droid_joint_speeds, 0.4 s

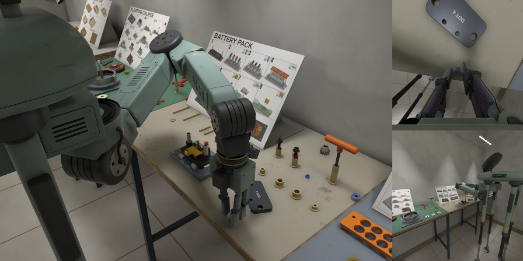R joints -34 108 77 142 68 84 -119, 441 -189 31, 0 0 -100, 17 -99 0, 24. Torso joints 585. Base. Camera 87 -585 572, 48 71 -52, 81 -59 -5

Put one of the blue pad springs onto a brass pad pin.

[0.01, -0.01, 0.06, 0.02, 0.05, -0.03, -0.02, 0.80, 0.000, 0.000, 0.000, 0.000]
